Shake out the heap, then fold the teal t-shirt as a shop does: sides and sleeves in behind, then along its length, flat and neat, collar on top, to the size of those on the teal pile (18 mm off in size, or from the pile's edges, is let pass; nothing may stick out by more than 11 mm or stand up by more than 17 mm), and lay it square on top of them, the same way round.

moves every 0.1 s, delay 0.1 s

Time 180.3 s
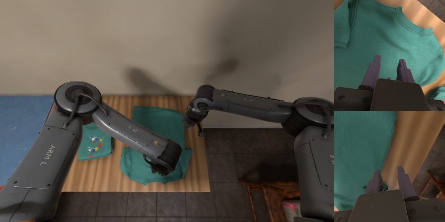C566 R531678309496600500592503539032e595582282 L495679255491600500404491472034e445576289 E500566

R494515514500512500500 L534513501499517500500
R495517512500512500500 L536515500498517500500
R494516513500512501500 L535515501498516501500
R495516513500512501500 L535516501498516501500
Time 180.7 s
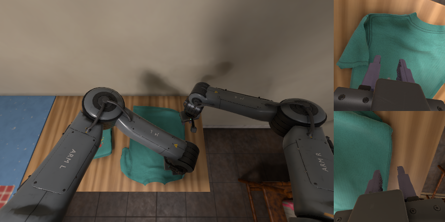C566 R528685315496600500598504521032e590587283 L510685255490599499401490498034e461580285 E500566

R495516512500512501500 L535516501499517501500
R494516512500512501500 L535516501499517501500e530514485
R495515511500511500500 L533514500498515500500e525521484
R497510507500507500500 L520508500499509500500e513514490
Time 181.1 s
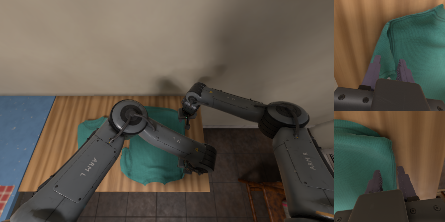C566 R526692320495600500600505503032e584592283 L526692255488599499403488523034e475587279 E500566

L506502501
hold
R500500500500500500500 L500500500
hold
R500501499 L500501500
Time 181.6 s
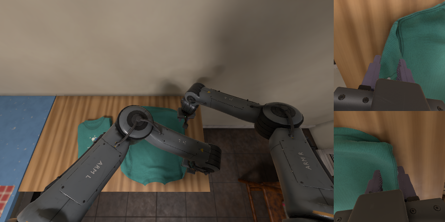C566 R525693321495600500600505500032e583593283 L527692256488599500404488525034e476588278 E500566

R501506499 L500507500
R502513499 L500514499
R501516498 L500516499e500516495
R501515499 L500515500e496519495
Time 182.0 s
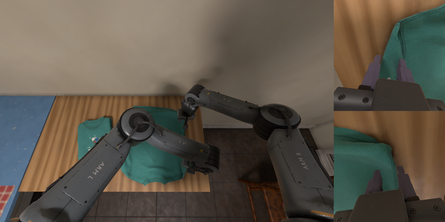C566 R526698321495600500600505500032e582595282 L528697255488599500404488526034e476592276 E500566

R501514500 L499515501e498516495
R501513500 L500513501
R500507500 L500507500
R500502500 L500502500
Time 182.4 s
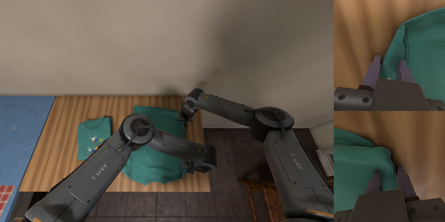C566 R526703321495600500600505501032e581598282 L527702255488599500404488525034e476597275 E500566

hold
hold
R496501499499501500483 L496502501500500500482
R493501499 L493501502
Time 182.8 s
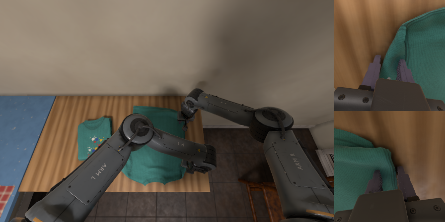C566 R526703321495600500600505500032e580598282 L527702256489599500404489526035e475597275 E500566

R493501499500500500500 L492501502
hold
hold
hold
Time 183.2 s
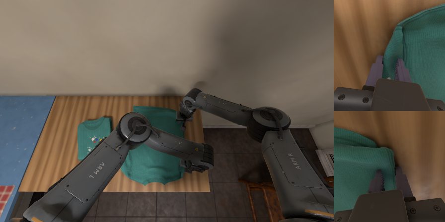C566 R524703321494600500600506500016e579598282 L525702256488599500404488525017e474597276 E500566

L501501499500500500497
hold
hold
hold
R498501499500500500492 L498501500500500500493
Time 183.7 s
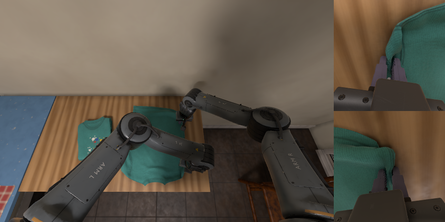C566 R524703321494600500600506500016e579598282 L525702256488599500404488525014e474597276 E500566

R495501500500500500492 L496501500500500500493
R496501500500500499492 L497502500
hold
R500502499
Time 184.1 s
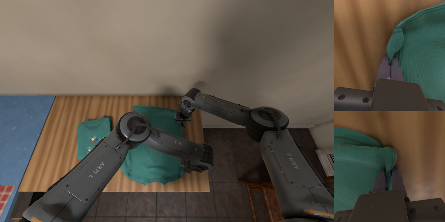C566 R523703321495600500600505500006e578598282 L524702256488599500404488525005e473596276 E500566

hold
hold
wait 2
R498498499 L496498500500499498500
R495494499500500499500 L493494500500497497500
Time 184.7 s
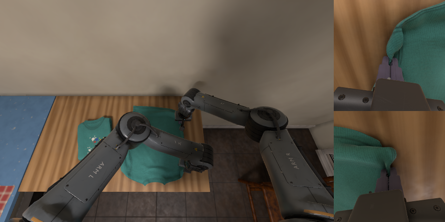C566 R523702321495600500600505500005e578598282 L524702256489599500404489525005e472596277 E500566

R492492500500500498495 L492492500500496497495
R493491500500499497500 L494491499500496497500
R495491500 L494491500500496497500
R495491499500500498500 L494491500500496497500
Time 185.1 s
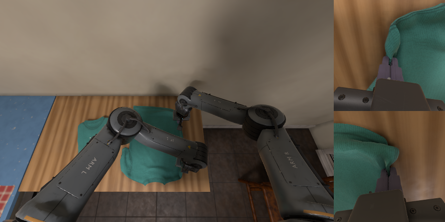C566 R520699320498600500600502501005e575597283 L521698256493600500402493519005e465595280 E500566

R493492500500500498500 L493491500500496497500
R491492500500500498500 L490491500500496496500
R491492500501500498500 L489492500500496496500
R490492500501500498500 L490492500500496497500
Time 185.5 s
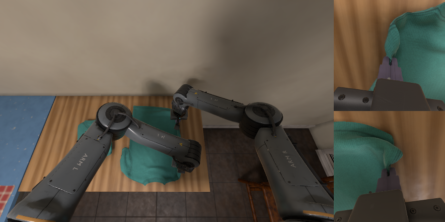C566 R516695320501600501600499501003e571595285 L517694256499600500401499513003e457593283 E500566

R491493499501500498500 L491492499499496497500
R491493500501500498500 L490492500499495496500
R491492500501500498500 L489492500500495496500
R491492500501500498500 L489492500500495496500
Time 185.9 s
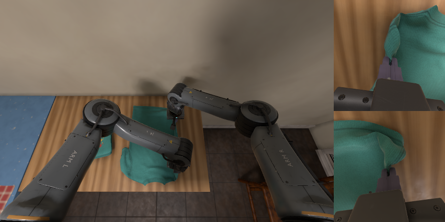C566 R512691320504600502600496500003e567594285 L512690256504600500400504506003e448592285 E500566

R491493499500500498500 L490492500500495496500
R491493500500500498500 L491492501500496497500
R495495500 L495495500500498498500
hold
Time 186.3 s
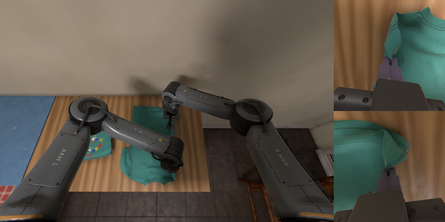C566 R508689320507600503600493501003e563592286 L508687256509600500400509500003e441590286 E500566

R501500500
hold
hold
hold
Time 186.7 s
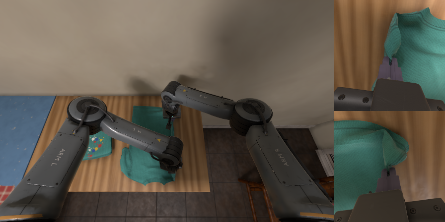C566 R508689320507600503600493501003e563592286 L508687256509600500400509500003e441590286 E500566

hold
hold
hold
hold
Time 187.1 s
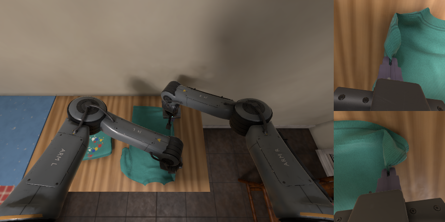C566 R508689320507600503600493501003e563592286 L508687256509600500400509500003e441590286 E500566

hold
hold
R497503500501500498500 L495503500500498496500
R493505501502500497500 L491505500499496492500
